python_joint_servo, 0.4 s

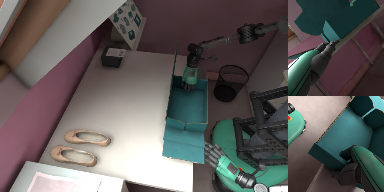R joints 44 32 -46 89 64 -80 -54, 479 -124 721, 0 -25 -97, 0 97 -25, 6, tips 16 45 123, 21 65 125, 4 66 125, -13 65 121, -28 64 109. L joints -27 21 10 97 125 -40 -115, 358 255 642, 53 -34 -78, -65 44 -63, 28, tips 55 -104 74, 26 -142 98, 4 -151 104, -18 -145 98, -40 -123 86. Torso joints 217. Base. Camera 595 624 1539, 13 -61 -78, -98 -18 -2
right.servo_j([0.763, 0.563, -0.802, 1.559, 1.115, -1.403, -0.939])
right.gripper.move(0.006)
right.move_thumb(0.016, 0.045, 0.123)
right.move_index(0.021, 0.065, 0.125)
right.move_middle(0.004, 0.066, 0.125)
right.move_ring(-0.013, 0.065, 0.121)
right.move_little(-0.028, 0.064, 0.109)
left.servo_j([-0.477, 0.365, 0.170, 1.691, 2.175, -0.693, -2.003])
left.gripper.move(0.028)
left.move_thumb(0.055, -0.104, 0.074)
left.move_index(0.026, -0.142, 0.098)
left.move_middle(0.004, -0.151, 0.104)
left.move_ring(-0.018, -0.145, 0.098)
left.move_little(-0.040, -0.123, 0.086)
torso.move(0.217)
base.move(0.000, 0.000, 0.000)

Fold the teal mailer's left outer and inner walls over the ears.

right.servo_j([0.765, 0.560, -0.816, 1.557, 1.090, -1.404, -0.928])
right.gripper.move(0.000)
right.move_thumb(0.019, 0.058, 0.117)
right.move_index(0.021, 0.058, 0.123)
right.move_middle(0.004, 0.063, 0.124)
right.move_ring(-0.013, 0.062, 0.121)
left.servo_j([-0.307, 0.728, 0.073, 1.667, 2.103, -0.945, -1.760])
left.gripper.move(0.027)
left.move_index(0.027, -0.142, 0.098)
left.move_middle(0.004, -0.154, 0.102)
left.move_ring(-0.018, -0.145, 0.097)
left.move_little(-0.040, -0.122, 0.085)
